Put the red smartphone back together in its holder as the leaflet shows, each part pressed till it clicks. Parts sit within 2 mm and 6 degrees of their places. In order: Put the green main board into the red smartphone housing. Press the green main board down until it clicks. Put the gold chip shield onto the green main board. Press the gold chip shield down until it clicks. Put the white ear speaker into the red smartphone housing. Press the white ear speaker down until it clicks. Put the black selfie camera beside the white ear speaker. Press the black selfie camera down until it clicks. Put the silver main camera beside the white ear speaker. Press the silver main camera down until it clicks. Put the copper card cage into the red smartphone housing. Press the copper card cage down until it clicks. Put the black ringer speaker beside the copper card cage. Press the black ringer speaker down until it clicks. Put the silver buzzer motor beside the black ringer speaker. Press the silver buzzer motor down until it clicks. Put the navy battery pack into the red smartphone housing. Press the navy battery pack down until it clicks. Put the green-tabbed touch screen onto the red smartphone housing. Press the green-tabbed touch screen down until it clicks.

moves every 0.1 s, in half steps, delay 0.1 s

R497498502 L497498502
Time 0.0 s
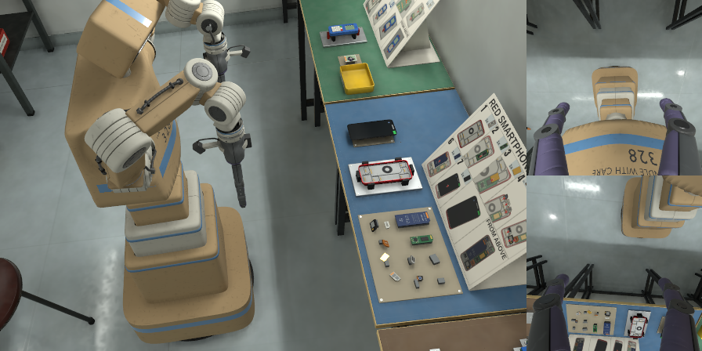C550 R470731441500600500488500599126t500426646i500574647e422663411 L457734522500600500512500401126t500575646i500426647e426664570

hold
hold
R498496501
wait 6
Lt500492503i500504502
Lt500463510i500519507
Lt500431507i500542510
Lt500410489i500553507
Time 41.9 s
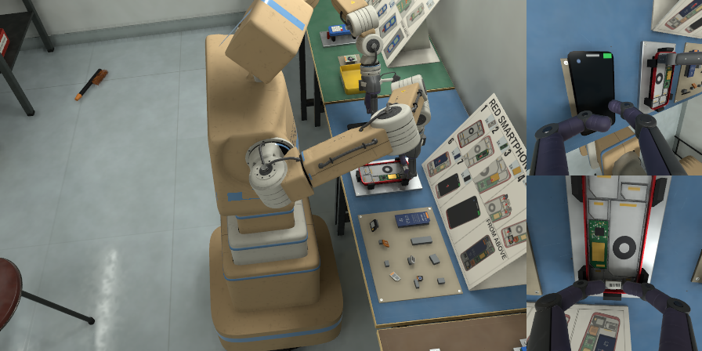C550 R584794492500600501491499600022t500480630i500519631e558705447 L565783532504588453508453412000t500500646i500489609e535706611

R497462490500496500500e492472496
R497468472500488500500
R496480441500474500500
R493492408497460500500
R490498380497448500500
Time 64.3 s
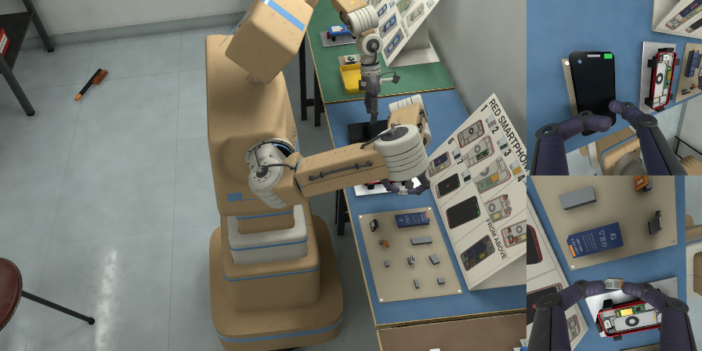C550 R577786467499600499401499517020t500481630i500517630e556694423 L566783533504588453507453412000t500500646i500489609e535707612

R524502582502468499500
R517508552502480499500
R509516526502490499500
R504520509
R500518500
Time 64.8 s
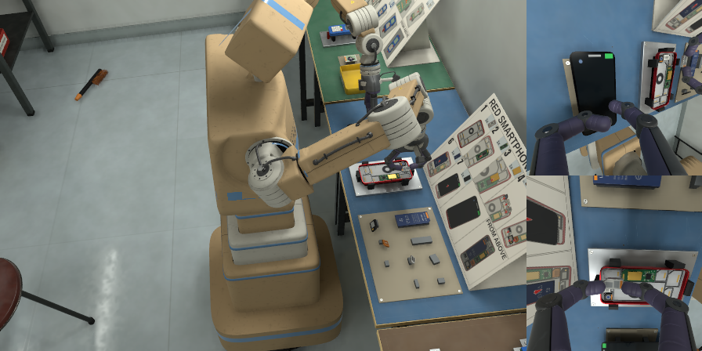C550 R583788486499600499400499493020t500481630i500517630e556697443 L566783533504588453507453412000t500500646i500489609e535707612

hold
R498500497
hold
hold
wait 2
R498498494
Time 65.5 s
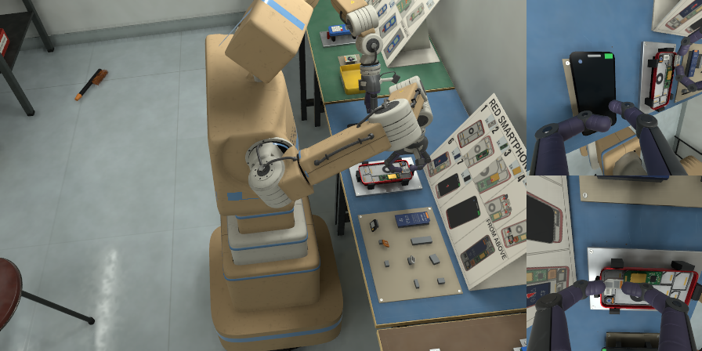C550 R583791487499600500400499492020t500481630i500517630e557698443 L566783533504588453507453412000t500500646i500489609e535707612

hold
hold
hold
R498504497500498500500
R499510496
R499512498
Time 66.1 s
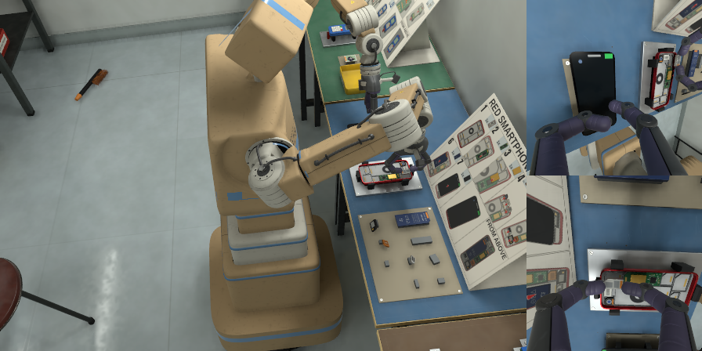C550 R583791486499600500400499492020t500481630i500517630e557698443 L566783533504588453507453412000t500500646i500489609e535707612

R499508498
R497504500
R498502497
hold
hold
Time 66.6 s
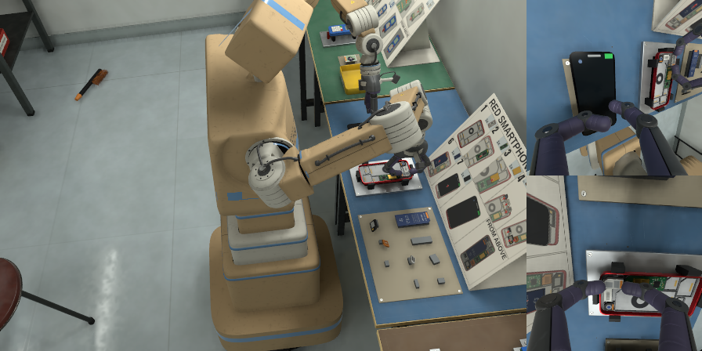C550 R583794486499600500400499491020t500481630i500517630e557700443 L566783533504588453507453412000t500500646i500489609e535707612

hold
Rt500503499i500496499
Rt500500499i500499500
Rt500498500i500502500
R497498500t500497500i500503500
Ri500504500
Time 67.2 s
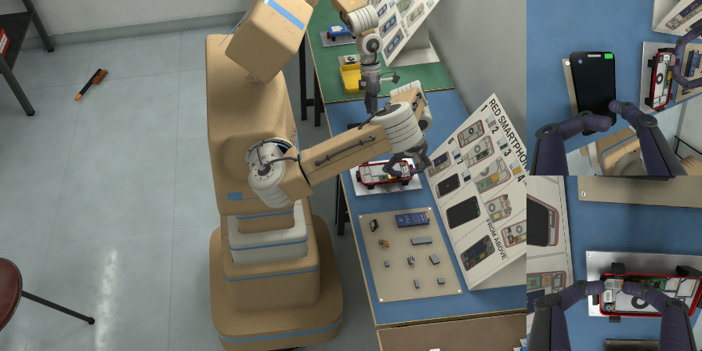C550 R583794486499600500400499491022t500479630i500518630e557700443 L566783533504588453507453412000t500500646i500489609e535707612

Rt500499500
hold
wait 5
R499488498
R499472498
R495462494497504500500
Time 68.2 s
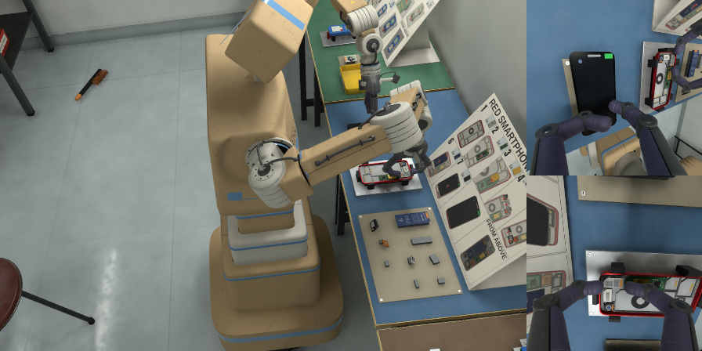C550 R583794486499600500400499491027t500478630i500521631e557700443 L566783533504588453507453412000t500500646i500489609e535707612

R490462483494510499500
R482470459486530501500 L500498493
R469484428474558502500 L506498481
R460494403463580508500e495492504 L516498455e526494458
R453500388460590513500e493488508 L528496424
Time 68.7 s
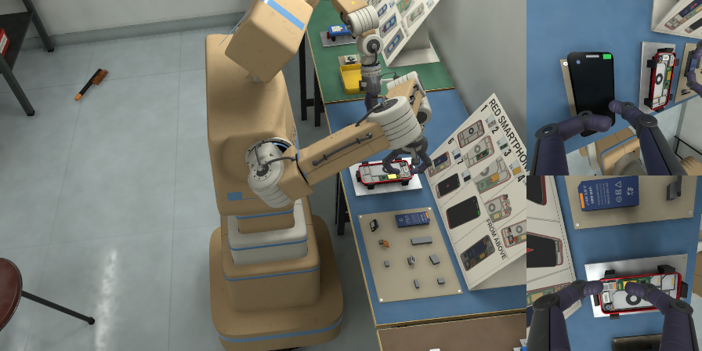C550 R580786478498599490401499513027t500478630i500521631e556695441 L566783532504588453507453412000t500500646i500489609e536707610

R452500379457598520500e498498501 L538496397
R452498376460598527500e508512487 L542496386
R454500375465598534500e514524472 L544498382
R455500376473596538500e518530457 L542496383
R458510391479584536500e522548449 L538500391
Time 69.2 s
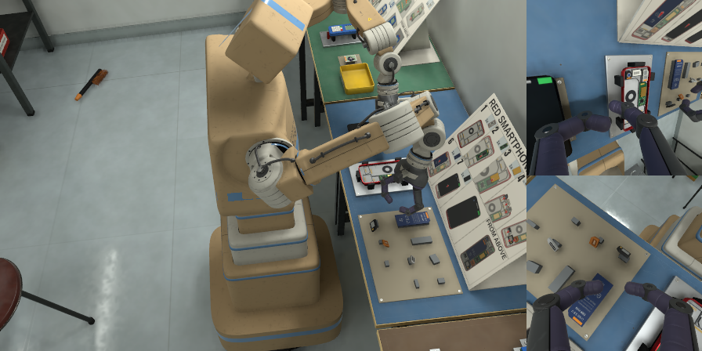C550 R568786449463589473442501582027t500478630i500521631e556695436 L576783508503588453507453412000t500500646i500489609e547706587

R467524420489562528500e524564455 L532504409
R478534454493538518500e521568474 L523512438
R488534481496516508500 L511518472
R493524498 L502516493
hold
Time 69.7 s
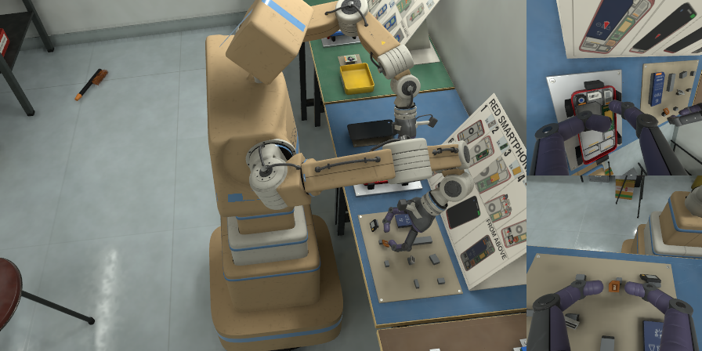C550 R561792431436576491488502599027t500478630i500521631e561707425 L583786487503588453507453412000t500500646i500489609e549709565

hold
hold
hold
hold
R494496505 L497498502
hold
